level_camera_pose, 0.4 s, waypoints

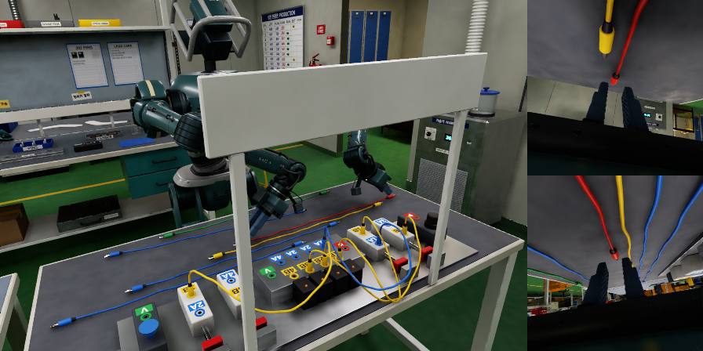R -59 488 834, -62 72 -32, 46 0 -89, 21. L 404 490 1072, 62 71 32, -45 -1 89, 21. Base. Camera 530, -2 36 93, 100 4 0
R485622458438572468546500411021 L601623518562571532455499589021 B500500500

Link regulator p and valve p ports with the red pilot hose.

R481629456438572467547500412021 L605629520562571532455499589021
